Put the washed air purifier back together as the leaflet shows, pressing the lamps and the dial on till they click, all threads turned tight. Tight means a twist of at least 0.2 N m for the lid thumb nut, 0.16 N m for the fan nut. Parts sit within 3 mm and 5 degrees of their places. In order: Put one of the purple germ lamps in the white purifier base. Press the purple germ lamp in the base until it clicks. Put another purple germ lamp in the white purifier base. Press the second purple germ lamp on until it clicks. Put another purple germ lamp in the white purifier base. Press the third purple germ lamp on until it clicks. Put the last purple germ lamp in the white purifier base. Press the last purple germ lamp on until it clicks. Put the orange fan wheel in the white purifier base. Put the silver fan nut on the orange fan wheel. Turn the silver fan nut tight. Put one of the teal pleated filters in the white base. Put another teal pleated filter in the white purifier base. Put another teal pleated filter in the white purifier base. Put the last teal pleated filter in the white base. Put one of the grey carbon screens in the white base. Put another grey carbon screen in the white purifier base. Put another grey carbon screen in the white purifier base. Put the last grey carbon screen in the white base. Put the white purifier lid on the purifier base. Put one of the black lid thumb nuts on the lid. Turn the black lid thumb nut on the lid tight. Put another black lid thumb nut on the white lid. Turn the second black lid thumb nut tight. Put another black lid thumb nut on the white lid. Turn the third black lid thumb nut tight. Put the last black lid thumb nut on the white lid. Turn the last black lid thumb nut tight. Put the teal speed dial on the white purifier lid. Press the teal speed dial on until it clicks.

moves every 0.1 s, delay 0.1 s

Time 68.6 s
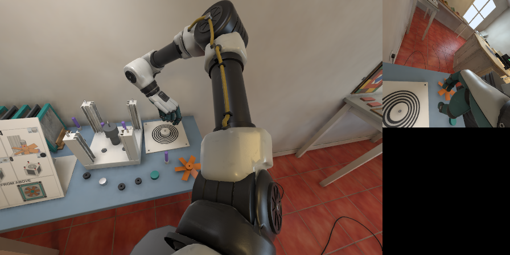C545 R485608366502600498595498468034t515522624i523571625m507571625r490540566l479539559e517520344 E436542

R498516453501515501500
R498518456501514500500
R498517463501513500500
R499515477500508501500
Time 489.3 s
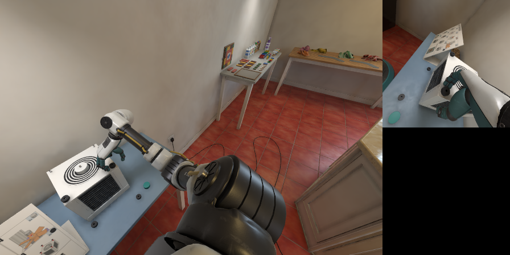C542 R411643347500600500427500432053t515512624i524581626m507580626r490540566l479539560e487616319 E436542

R497498496501490500500t500504500i500495500m500495500
R498498496501490500500t500504500i500494500m500495500
R498498496500489500500t500504500i500494500m500495500
R498498496500489500500t500504500i500494500m500495500
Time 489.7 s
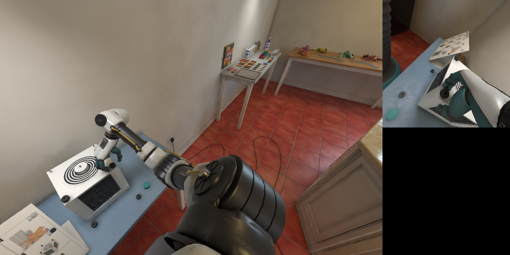C542 R410643346500600500439500421042t515517624i524575626m507574625r490540566l479539560e481614319 E436542

R499498496500490500500t500504500i500494500m500495500
R500498498500491500500t500504500i500494500m500495500
R500498499500494500500t500504500i500494500m500494500
Rt500505500i500494500m500494500
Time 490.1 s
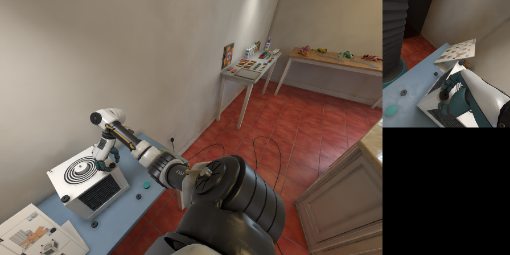C542 R409643345500600500452500412030t515522624i524567626m507567626r490540566l479539560e477611318 E436542

Rt500505500i500494500m500494500
Rt500505500i500499500m500499500
Rt500505500m500500499
Rt500502500i499496499m500497499
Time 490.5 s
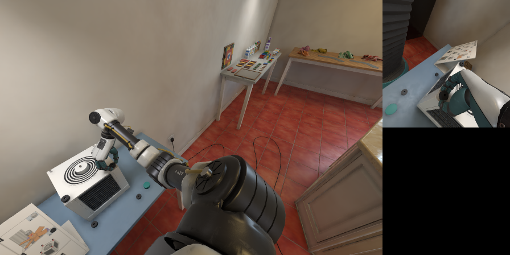C542 R409643345500600500454500411021t515527625i524562626m507563626r490540566l479539560e476611319 E436542

Rt501506498i499492498m499493498r500500499l500500499
Rt501511497i498489497m499490497r500500497l501500497
R501498499500501500500t501517494i498488496m499489495
R501498499500506500500t502526490i497484494m499486493r500500497l501501497
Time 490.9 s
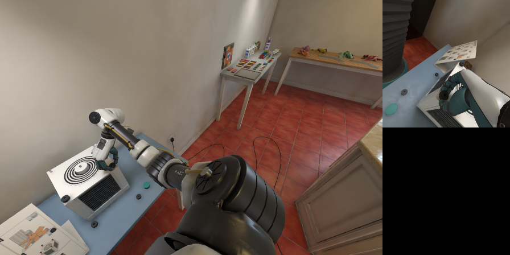C542 R409643345500600500454500411018t515528624i524561626m506562626r490540565l479539559e476611318 E436542

R501498500501512500500t503528489i497484494m500485493r500500497l501501497
R501498500501520500500m500485493
R501498500501527500500r500500497l500500498
R501498500500530500500l500500498
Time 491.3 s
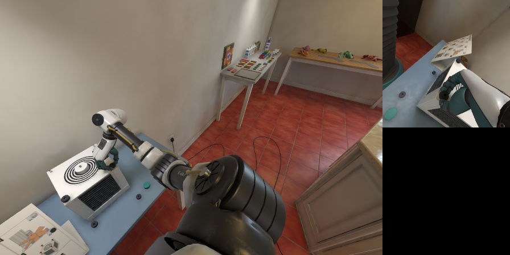C542 R409643345500600500439500420016t515530624i524560626m507562626r490540561l479540555e481614318 E436542

R501498500500531500500r500501497l500500498
R501498499501531500500
R501498499501531500500l500501498
R501498499500531500500r499501498
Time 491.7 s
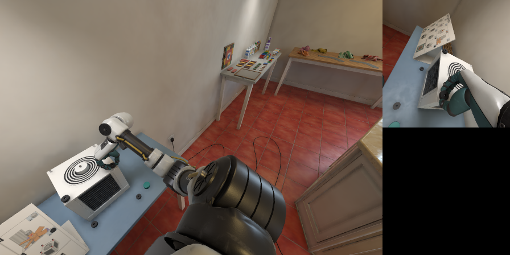C542 R409643345500600500411500455016t515530624i524560626m507562626r491541558l479540553e490620315 E436542

R501498499500531500500
R501498499501530500500
R501498499501530500500r500502499l500501500
R501498499501530500500
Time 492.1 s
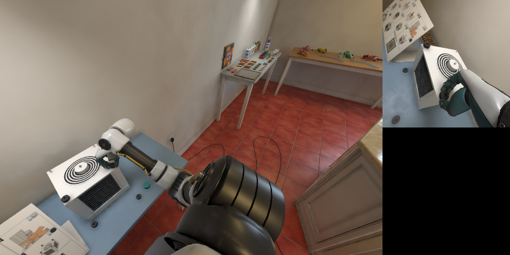C542 R409643345500600500400500499016t515530624i524560626m507562626r490542556l478541551e493626307 E436542

R501498499500530500500
R501498499500530499500
R501498499501530499500
R501498499501530499500
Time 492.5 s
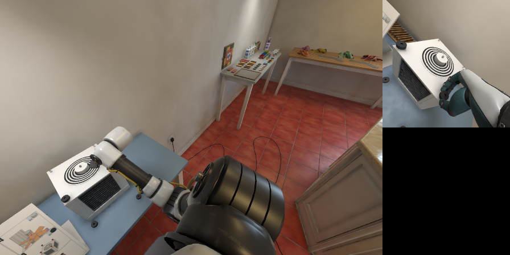C542 R409643345500600499410500543016t515530624i524560626m507562626r490543556l478542551e489630295 E436542

R501498499501530500500
R501498499500530500500
R501498499500530499500
R501498499500530499500
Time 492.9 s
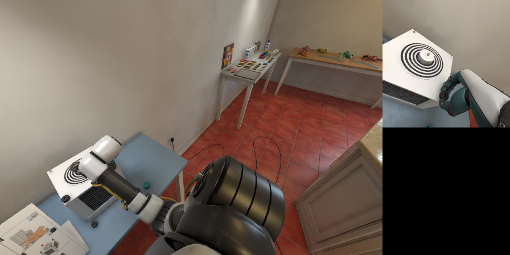C542 R409643345499600500438500578016t515530624i524560626m507562626r490543556l478542551e482630284 E436542

R501498499501530499500
R501498499501530499500
R501498499500531500500
R501498499500531500500
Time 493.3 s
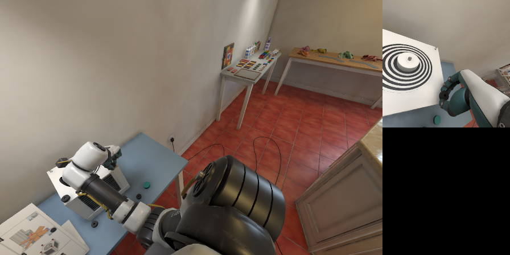C542 R409643345501600500478500598016t515529624i524560626m507561625r490543556l478542551e474627278 E436542

R501498499500528500500
R501497499500518500500
hold
hold
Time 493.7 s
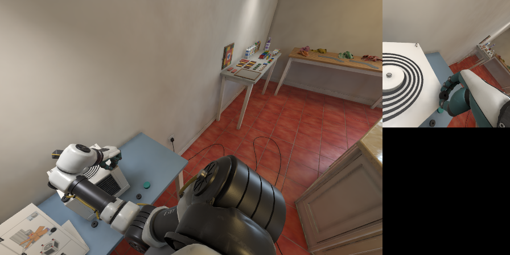C542 R410643345500600500516500599016t515529624i524560626m507561625r490543556l478542551e468623279 E436542

hold
Rt501515496i498492498m499492497
Rt499500500i500499500m500499500
Rt500498500i500502500m500502500
R500498498t500497500i500504500m500504500
Rt500494499i500510499m500508499r500499502l500499501
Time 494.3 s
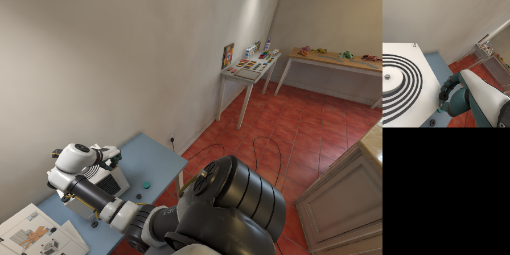C542 R410643345500600500517500599021t515526624i524562626m507563626r490543556l478542551e468623279 E436542

Rt500495500r500496503l500500503
Rt501499500i500505500m500504500r500499505l500499503
Rr500499503l501498506
R500499499500488500500r500501505
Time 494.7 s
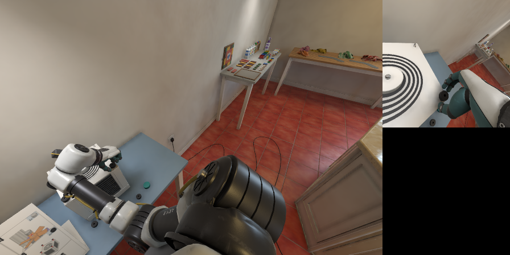C542 R409643345500600500517500599033t515522624i524570625m507570625r490541560l478541554e467622279 E436542

R501499499500466500500t500501500i499499500r500499505l500500503
R502499499500451500500l500500502
R502498499501447500500r500500502
R501498499501447501500r500500501
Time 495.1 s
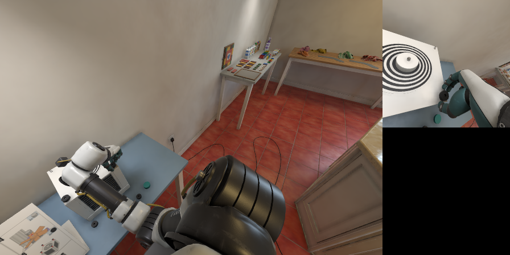C542 R410643346501600499465501594031t515524624i523570626m507570626r490540565l478539559e475627279 E436542

R500498499500448501500r500500501
R499498498500448500500
R499498498500448500500
R500498498499448500500
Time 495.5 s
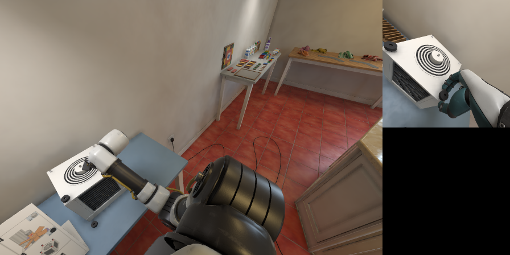C542 R409643345501600501409500542031t515524624i523569626m507570626r490540566l478539559e487630292 E436542

R501498499499447500500
R501498499499446500500
R501499499499446500500
R500498499499446500500
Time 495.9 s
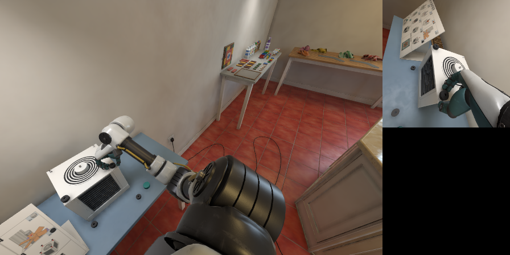C542 R409643345500600501406501465031t515524624i523569626m507570626r490540566l478539559e492623311 E436542

R500498500499446500500
R500497499499454500500
R500497498499475500500
R501498498500492500500
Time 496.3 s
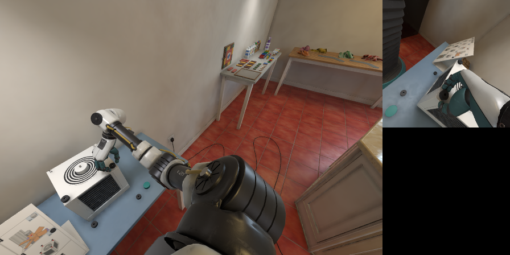C542 R409643345500600500452500412031t515524624i523569626m507570626r490540566l478539559e478612318 E436542

hold
hold
R500498499
Rt500503500i500496500m500496500
